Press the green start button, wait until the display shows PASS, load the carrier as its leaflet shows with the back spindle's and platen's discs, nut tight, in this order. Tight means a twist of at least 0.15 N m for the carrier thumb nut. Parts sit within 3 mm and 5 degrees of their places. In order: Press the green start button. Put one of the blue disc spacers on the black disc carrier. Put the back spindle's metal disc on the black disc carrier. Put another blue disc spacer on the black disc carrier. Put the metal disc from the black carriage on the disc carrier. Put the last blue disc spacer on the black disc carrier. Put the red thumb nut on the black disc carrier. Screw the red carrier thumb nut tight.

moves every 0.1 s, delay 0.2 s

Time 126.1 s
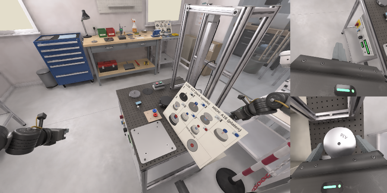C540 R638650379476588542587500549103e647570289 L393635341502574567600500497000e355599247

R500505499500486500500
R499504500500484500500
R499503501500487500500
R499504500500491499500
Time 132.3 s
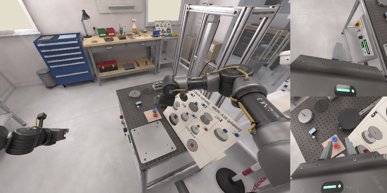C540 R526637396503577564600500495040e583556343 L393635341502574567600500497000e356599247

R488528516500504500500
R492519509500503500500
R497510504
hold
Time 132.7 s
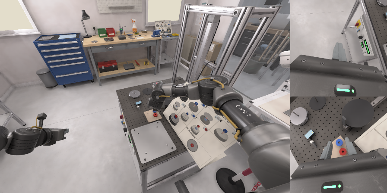C540 R520651404508577564599500487040e568568344 L393635341502574567600500497000e356599247

hold
hold
hold
hold
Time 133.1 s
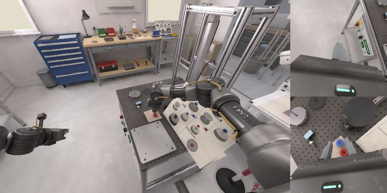C540 R519653405509577564599500487040e566570344 L393635341502574567600500497000e356599247

hold
R500501500
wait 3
R501510505
R501521509
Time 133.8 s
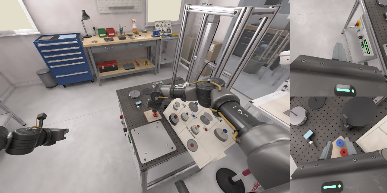C540 R519653405509577564599500487040e566571343 L393635341502574567600500497000e356599247

R501530509
R500529506 L500500500
R501522502
R500512500
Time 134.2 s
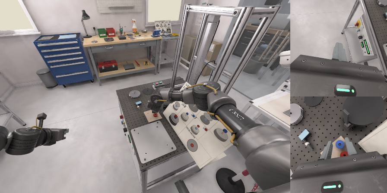C540 R519662408509577563599500486040e564575343 L393635341502574567600500497000e356599247

R500504499
hold
hold
R500500500500500500478
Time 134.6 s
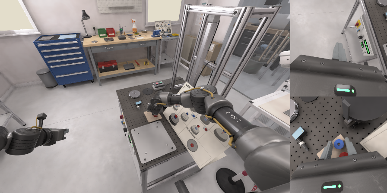C540 R519666408509577564599500487040e563579342 L393635341502574567600500497000e356599247

hold
R500500500
hold
hold
hold
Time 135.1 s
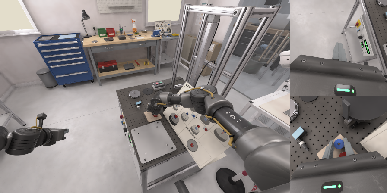C540 R519666408509577564599500487031e563579342 L393635341502574567600500497000e356599247

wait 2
R501495500
R502487499500499500500
R506472495500498500500
R512459490500496500500
R522451482500493500500
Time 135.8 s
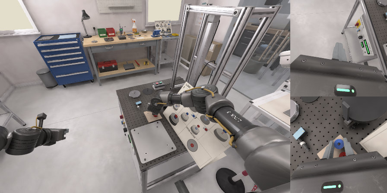C540 R520664408508577564599500487030e564577342 L393635341502574567600500497000e356599247

R531447476500490500500e557459498
R538448470500487500500
R540451468500486500500
R542453468499486500500
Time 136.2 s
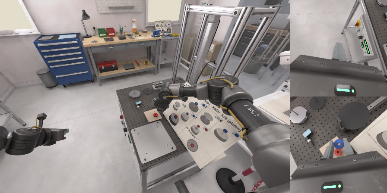C540 R527647402503576565600500496030e580565343 L393635341502574567600500497000e356599247

R542452469499485500500
R542449472499485500500
R541448474500485500500
R541446479500485500500
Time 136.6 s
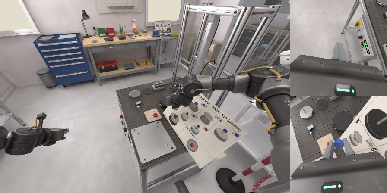C540 R542628389490576564599500515030e607552334 L393635341502574567600500497000e356599247

R542447482500485500500e553481449
R546450485499488500500
R552456486499492500500
R561467488500498500500
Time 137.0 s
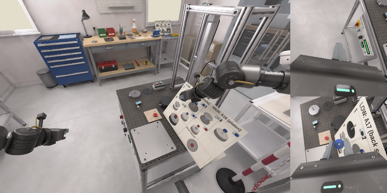C540 R558607381478576561594500534030e630544316 L393635341502574567600500497000e355599247

R567479490500504500500
R571494493500507500500
R572507495500508500500
R569521496
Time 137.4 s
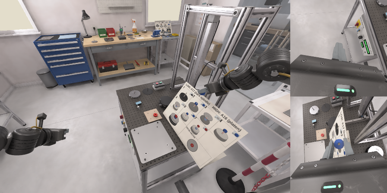C540 R581594376475576560592500538030e645544296 L393635341502574567600500497000e356599247

R565529497500501499500
R560537498500496499500
R557542499500493500500
R553547500500491500500
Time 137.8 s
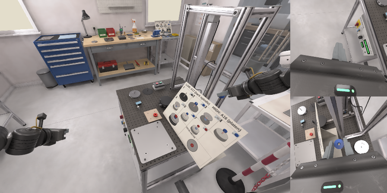C540 R607600374479577561595500533030e653552280 L393635341502574567600500497000e355599247

R550549499500491500500 L500500501
R544552499501491500500
R538552499501492500500
R529551500500494500500
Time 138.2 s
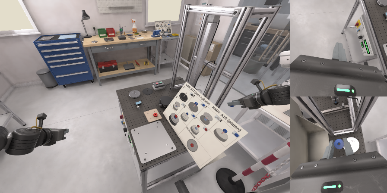C540 R628618374472577558590501543030e655555273 L393635341502574567600500497000e355599247

R520546500500496500500
R510538500 L499500499
R505531500500499499500
R501521500
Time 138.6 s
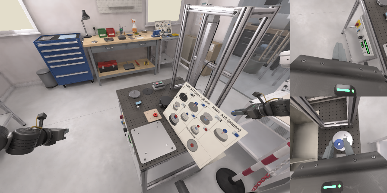C540 R641637374467577555586501551030e653557278 L393635341502574567600500497000e355599247

R500513500
R500507500 L500500500
hold
hold
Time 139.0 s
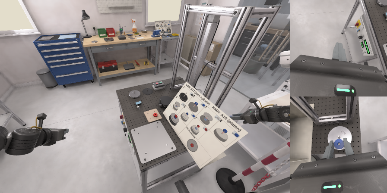C540 R643647374467577555586500552030e652559282 L393635341502574567600500497000e355599247

R499499500
hold
R497500505
R493502513
R489504518
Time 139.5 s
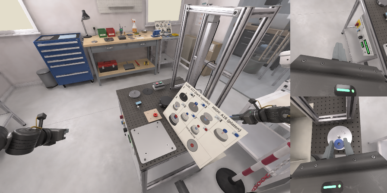C540 R642647374467577555586500551030e652559282 L393635341502574567600500497000e355599247

R489507519
R492509513500497500500
R496508506501492500500 L501500500
R499506500501487500500e493502515
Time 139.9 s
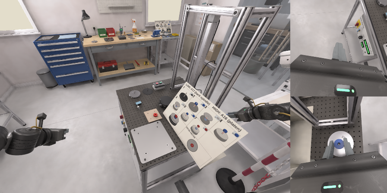C540 R639649380467577555586500552030e649560288 L393635341502574567600500497000e356599247

R500505498500485500500
R499503500500486500500 L499500500
R499503500500490500500 L499500500
R500503500500494500500
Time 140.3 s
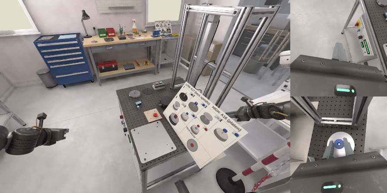C540 R638651381457576549575500566030e646561294 L393635341502574567600500497000e356599248

hold
hold
R500500500
hold
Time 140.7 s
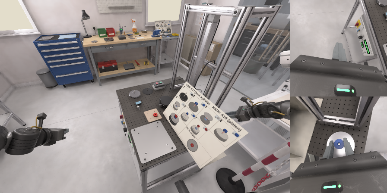C540 R638652381454576545570500571030e644563297 L393635341502574567600500497000e355599247

R500501500
R500506500
R500511500
R500512500
R501509500500500499515
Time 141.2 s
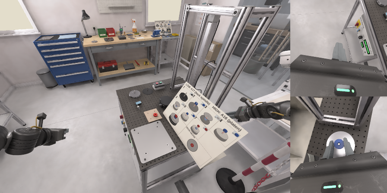C540 R638653381454576545570500571030e644563298 L393635341502574567600500497000e356599247

R500504500500500499513
hold
hold
R500500500
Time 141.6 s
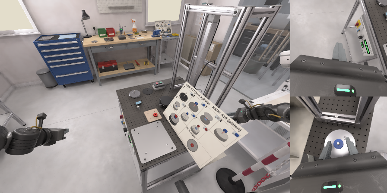C540 R638656381454577545570500571044e643565299 L393635341502574567600500497000e355599247

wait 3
R501491499
R502479498
R503460498
R502445497500501500497
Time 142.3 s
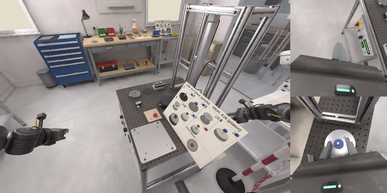C540 R638656381454577545570500571043e643565299 L393635341502574567600500497000e355599247

R495435496500502501507
R486433496499505501500
R473437495499509501500
R462441494500513500500
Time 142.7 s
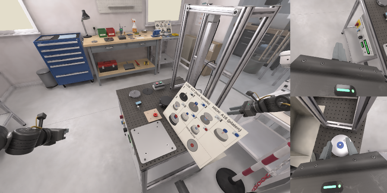C540 R638637380455576547572499570040e648556291 L393635341502574567600500497000e355599247

R455447492500515500500
R451449492500516500500
R448453493500516501500
R445457495500515501500 L500500501
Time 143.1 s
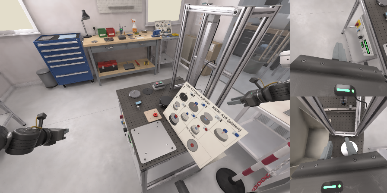C540 R625614378463576553582500558040e653554278 L393635341502574567600500497000e355599247

R441464497500513501500
R437470498500511500500
R433481501500507500500
R431491504499504500500
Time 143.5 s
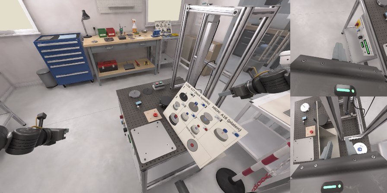C540 R604597375474576560592500540040e652550281 L393635341502574567600500497000e355599248

R431506507499503500500e466474555
R433518510499504500500e459477557 L500500500
R438531513499505500500
R444540514499506500500
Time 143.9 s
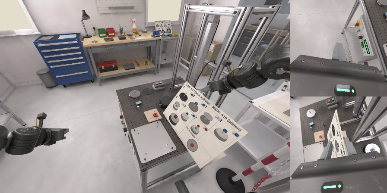C540 R578592377479576562595500532040e643541299 L393635341502574567600500497000e356599248

R451547515500507500500
R454551516500508501500
R457553516500509501500
R458555516500509500500e441525539
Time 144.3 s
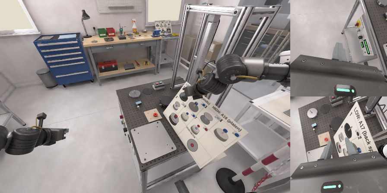C540 R556607382485577562597500525040e624538321 L393635341502574567600500497000e356599247

R458556515501508500500e441529534
R459554514501508500500
R461552513500507500500
R465548512500507500500
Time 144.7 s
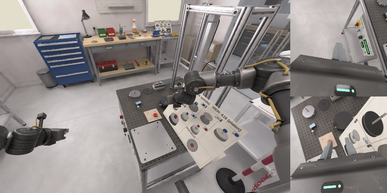C540 R538628388491577564599500513040e601548337 L393635341502574567600500497000e356599247

R471540510500505500500
R478531508501504500500
R486521506501503500500
R491513503
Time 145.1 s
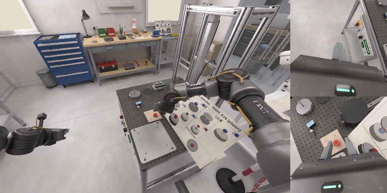C540 R524647392497577564600500504040e581562343 L393635341502574567600500497000e356599247

R496506501500501500500
hold
hold
hold
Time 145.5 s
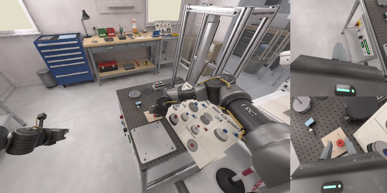C540 R520653394499576565600500502040e575567343 L393635341502574567600500497000e356599247

hold
R501508505
R501517509
R501526509
R500529506e492516498 L500500500
R501523503e494513498
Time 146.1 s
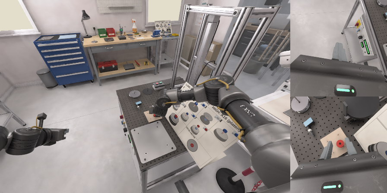C540 R520656396499576564600500501040e574569343 L393635341502574567600500497000e356599247

R500514501e496507499
R500506500
R500504499
hold
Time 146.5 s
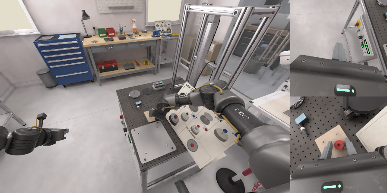C540 R520665398499576564600500501040e572574342 L393635341502574567600500497000e356599247

hold
R500500500
R500500500500500500478
hold
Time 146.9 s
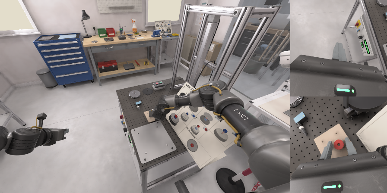C540 R520666398499576564600500501040e571574342 L393635341502574567600500497000e356599247

hold
hold
hold
hold
hold
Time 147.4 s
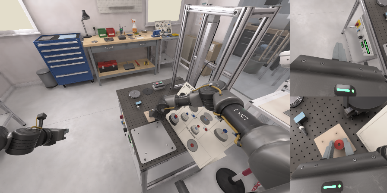C540 R520666398499576564600500501030e571574342 L393635341502574567600500497000e356599247

hold
R500494499
R501487499
R506472498500499500500
R512459495500498500500
R523447492500495500500
R532443487500493500500
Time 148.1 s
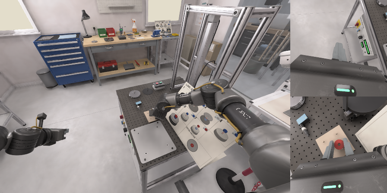C540 R521662397499576564600500502030e574571343 L393635341502574567600500497000e356599247

R540443485500491500500e559457486
R543446482499490500500e562459480
R544448481499489500500e564464473
R544448480499489500500e565468464
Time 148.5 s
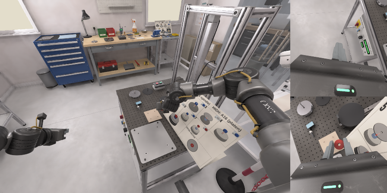C540 R532640393493576565599500510030e592556340 L393635341502574567600500497000e356599247

R543447479500488500500
R543447478500487500500
R544447478500486500500
R545449479500487500500
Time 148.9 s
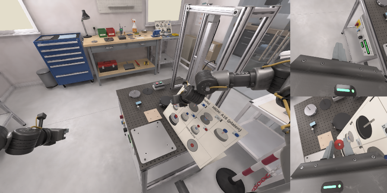C540 R548620385484576563597500525030e616543328 L393635341502574567600500497000e356599247

R550454480499488500500
R555460483499489500500
R562472487499492500500
R567484492500495500500
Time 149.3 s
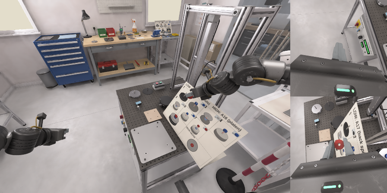C540 R566600377474576559591500541030e638540307 L393635341502574567600500497000e355599247

R569501495
R569515498
R565527500500501500500
R562535501
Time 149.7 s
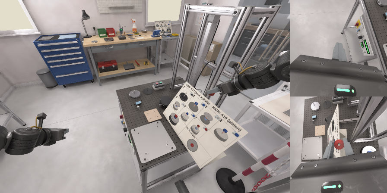C540 R591593373469576556587500548030e650547287 L393635341502574567600500497000e355599247

R559541501500502500500
R557545500500503500500
R552549500500504500500
R548553501
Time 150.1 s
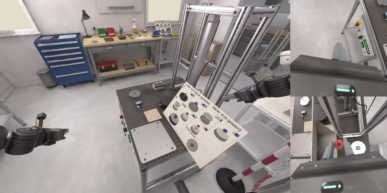C540 R615606374469577556588501548030e654554275 L393635341502574567600500497000e355599247

R541556501501503499500
R534558502
R524553501
R514545501500501500500
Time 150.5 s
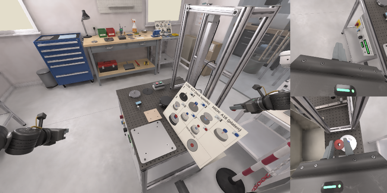C540 R634626374471577557590501544030e654556273 L393635341502574567600500497000e355599247

R506533500
R501521500
R499510500
hold
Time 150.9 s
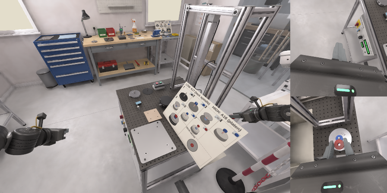C540 R642644374472577558590500543030e653558279 L393635341502574567600500497000e355599247

hold
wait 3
R499499500
hold
hold
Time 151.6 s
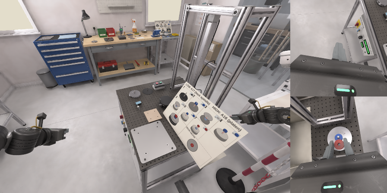C540 R642647374472577558590500543030e652558281 L393635341502574567600500497000e355599247

hold
R496501508
R492503517
R490507520
R492509517
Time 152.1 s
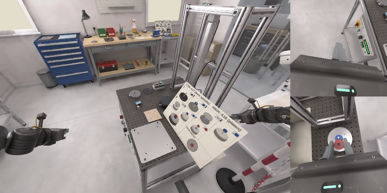C540 R641647376472577558590500543030e652558282 L393635341502574567600500497000e355599248

R496508509
R499504503501502500500
R501502499501507500500
R501502499500513500500
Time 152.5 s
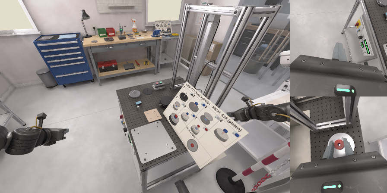C540 R638650381472577558590500543030e649559289 L393635341502574567600500497000e356599247

R501503501500518500500
R501503501500521500500
R501503501500522500500
R501503500500522500500
